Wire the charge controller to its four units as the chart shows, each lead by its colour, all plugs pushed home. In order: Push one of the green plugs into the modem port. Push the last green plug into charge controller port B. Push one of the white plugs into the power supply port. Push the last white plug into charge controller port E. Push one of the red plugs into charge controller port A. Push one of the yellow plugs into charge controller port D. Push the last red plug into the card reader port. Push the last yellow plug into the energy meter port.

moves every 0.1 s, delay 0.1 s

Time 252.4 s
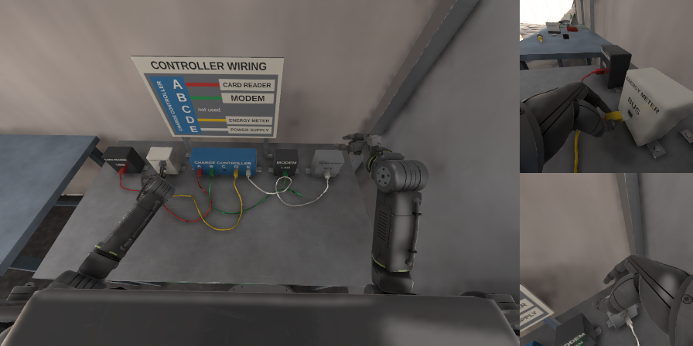C555 R560600347440553560571500570018t513518605i512561605m505536562r491534555l482532550e569624244 L400654353506574567600497494005t512473604i514450606m506462552r491464547l482465542e402612249

L500498501495507502500
L500498501497504501500t503477491
hold
hold
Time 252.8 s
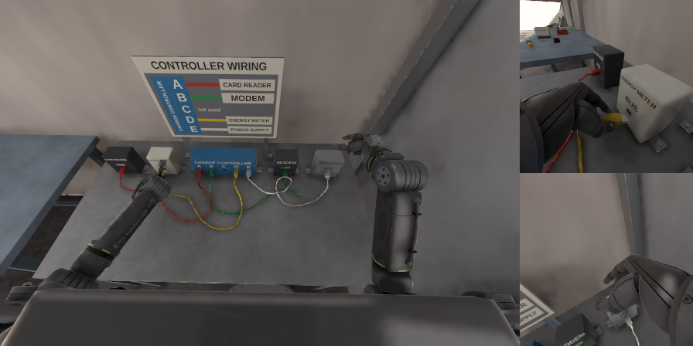C555 R560600347440553560571500570018t513518605i512561605m505536562r491534555l482532550e569624244 L400654353509577563599499488005t510473604i514450606m506462552r491464547l482465542e400611250

Lt505476490i504525487
hold
hold
hold
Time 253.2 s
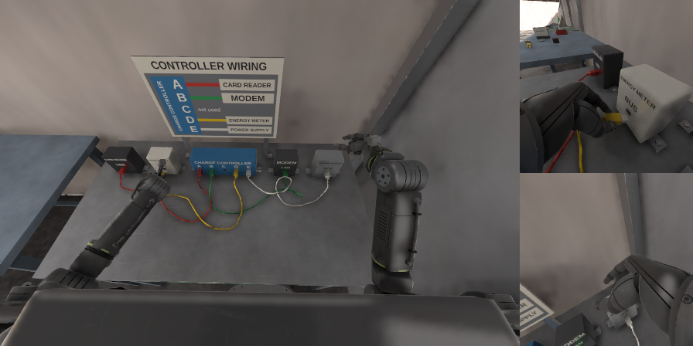C555 R560600347440553560571500570018t513518605i512561605m505536562r491534555l482532550e569624244 L400653353509577563599499488005t511474604i514451606m506462552r491464547l482465542e400611250

L501500501501493498500
L501500503502486496500t506476490
L501499504502487496500
L501499503
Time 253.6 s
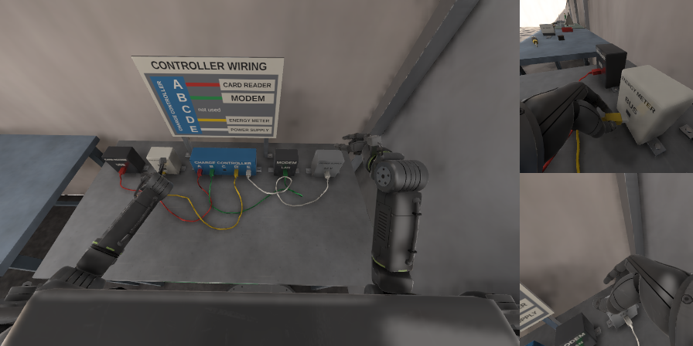C555 R560600347440553560571500570018t513518605i512561605m505536562r491534555l482532550e569624244 L400654354505576565600495498005t512474604i514451606m506462552r491464547l482465542e404613252

L501499502501496499500
L501499501e500499505
L501499501e500498504
L502499502
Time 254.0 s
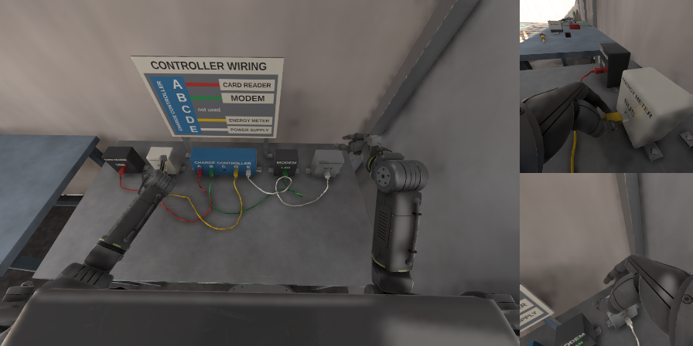C555 R560600347440553560571500570018t513518605i512561605m505536562r491534555l482532550e569624244 L400653355503575566600494502005t513474604i514451605m506462552r491464547l482465542e404613254

L502499502500500499500
L503500502500499498500
L502500504500498498500
L502500506500497498500
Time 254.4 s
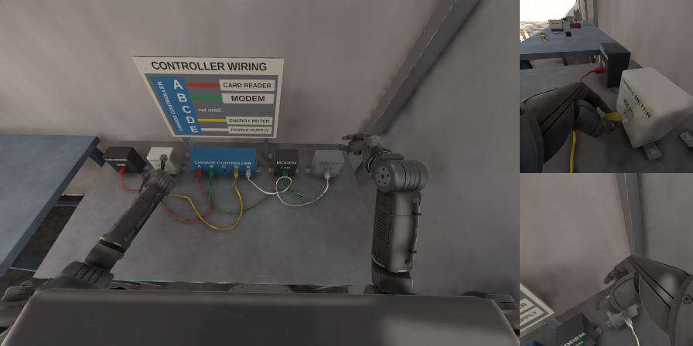C555 R560600347440553560571500570018t513518605i512561605m505536562r491534555l482532550e569624244 L400654356503575566600493503005t512473604i514450606m506462553r491464547l482465542e405613255

L502499507500498498500
L502499506500498498500t507476490
hold
Lt509478491i505526488
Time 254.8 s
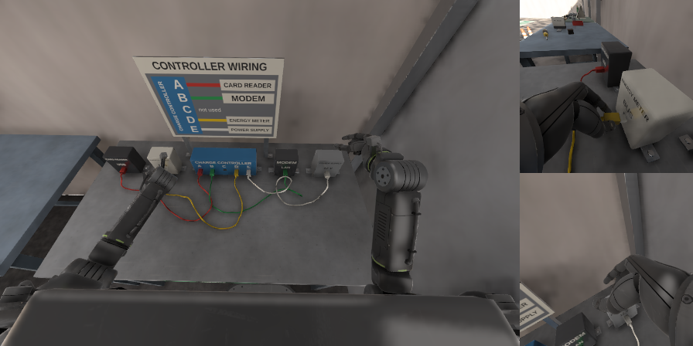C555 R560600347440553560571500570018t513518605i512561605m505536562r491534555l482532550e569624245 L400654357503576565599491505004t510472604i513449606m506462553r491464547l482465542e406613257

hold
hold
L501501502501503502500
L500501498501505503500
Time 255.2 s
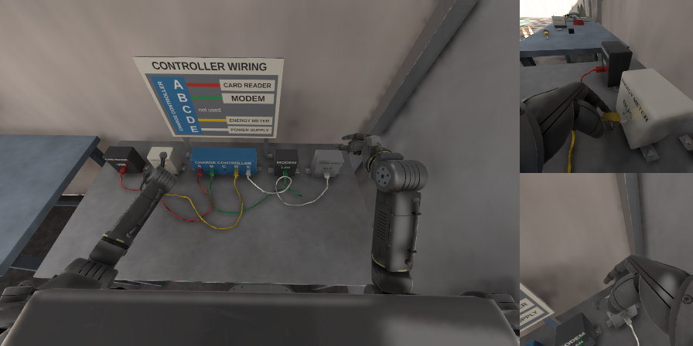C555 R560600347440553560571500570018t513518605i512561605m505536562r491534555l482532550e569624245 L400653357503576565599491505004t510472603i513449606m506462553r491464547l482465542e406613256

L499501495
L499500492500503502500
L499499492
L499499492
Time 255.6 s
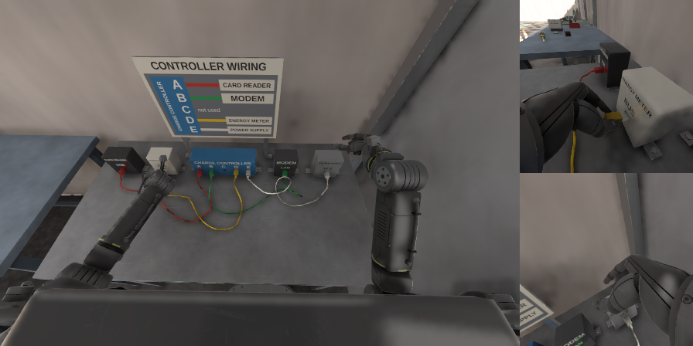C555 R560600347440553560571500570018t513518605i512561605m505536562r491534555l482532550e569624244 L400654354504576565600494501004t517473604i513450606m506462552r491464547l482465542e404613252

hold
L500499496t499477490
hold
Lt497476490
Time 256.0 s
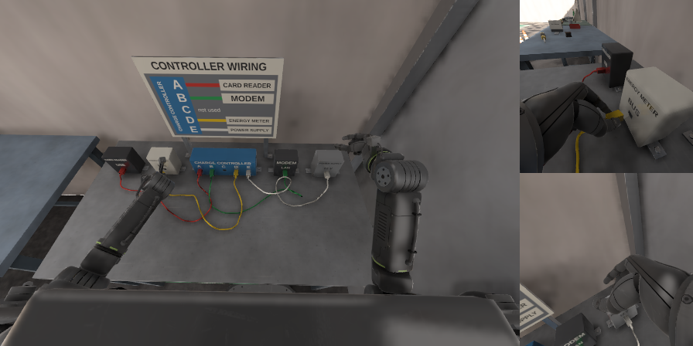C555 R560600347440553560571500570018t513518605i512561605m505536562r491534555l482532550e569624244 L399654353504575565600494501004t519473604i513451606m506462552r491464547l482465542e404613251

hold
hold
hold
Lt497477491
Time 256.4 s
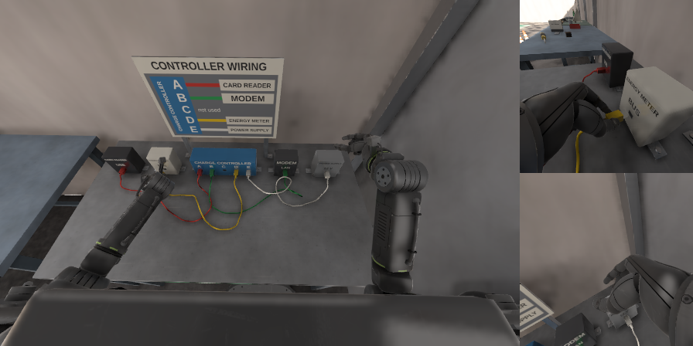C555 R560600347440553560571500570018t513518605i512561605m505536562r491534555l482532550e569624244 L399654353504576565600494501004t518473604i513450606m506462552r491464547l482465542e404613251

hold
hold
hold
L500499499500502502500
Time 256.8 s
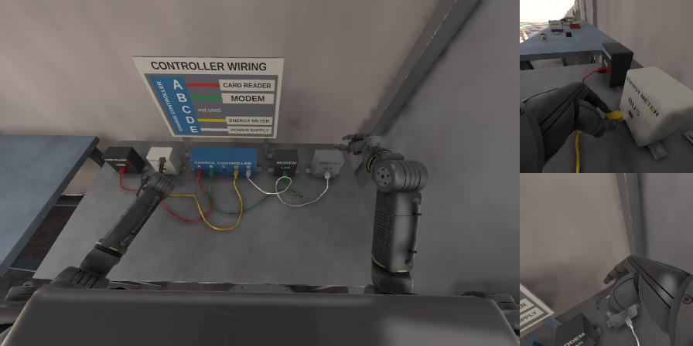C555 R560600347440553560571500570018t513518605i512561605m505536562r491534555l482532550e569624244 L399654353504576565600494501005t516474604i513450606m506462552r491464547l482465542e404613251

L500499499501505504500
L500499499501508507500
L500499500501510508500
L501499500501508507500t498476490i505525487
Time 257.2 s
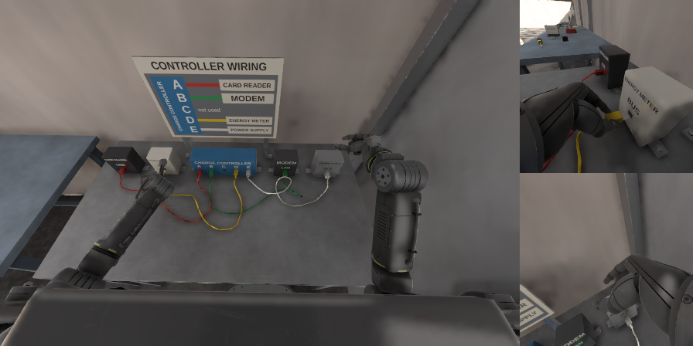C555 R560600347440553560571500570018t513518605i512561605m505536562r491534555l482532550e569624244 L399654353504575566600500494005t515474604i513450606m506462552r491464547l482465542e402612250

L500499501500506505500
hold
L500499500
hold
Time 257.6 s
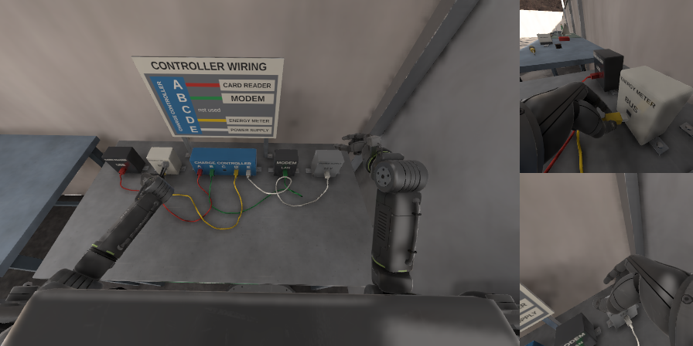C555 R560600347440553560571500570018t513518605i512561605m505536562r491534555l482532550e569624244 L399654354504576565599504489005t511474604i513451605m506462552r491464547l482465542e401611250

Lt504476490
hold
hold
hold
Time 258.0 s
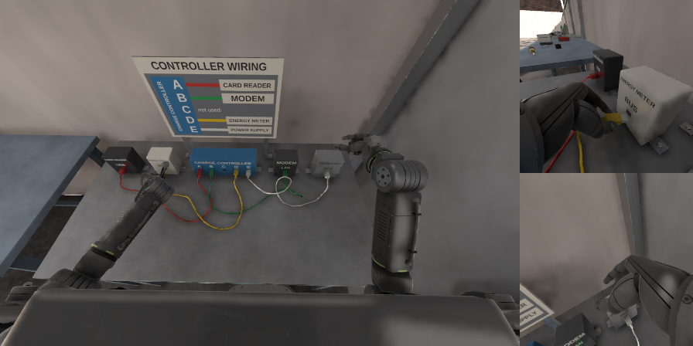C555 R560600347440553560571500570018t513518605i512561605m505536562r491534555l482532550e569624244 L399654354504576565599504489005t511474604i514451605m506462552r491464547l482465542e401611250

L500499501502493496500
L501499503502488492500e510505509
L501498504502488493500
L501499503t506476491
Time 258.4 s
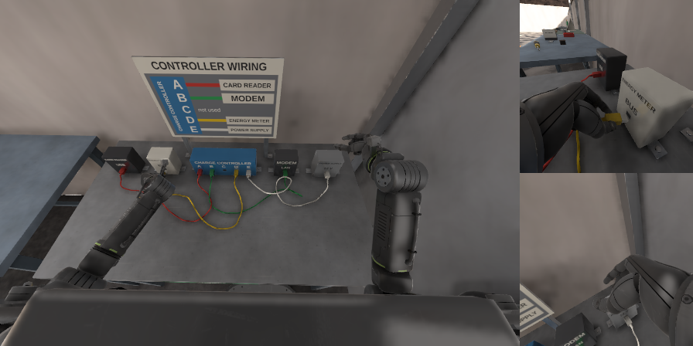C555 R560600347440553560571500570018t513518605i512561605m505536562r491534555l482532550e569624244 L399654354502574567600499498005t511474604i514451605m506462552r491464547l482465542e404613252

L501499502
L500499502
L501499501t504475490i504524488
L502499501
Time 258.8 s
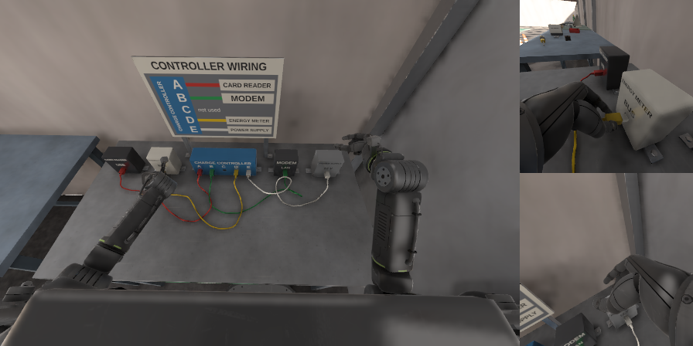C555 R560600347440553560571500570018t513518605i512561605m505536562r491534555l482532550e569624244 L399653355502574567600497501005t512475604i514451605m506462552r491464547l482465542e404613253

L503500502500499499500
L503500502500498498500
L503499504500498498500
L502499506500498497500
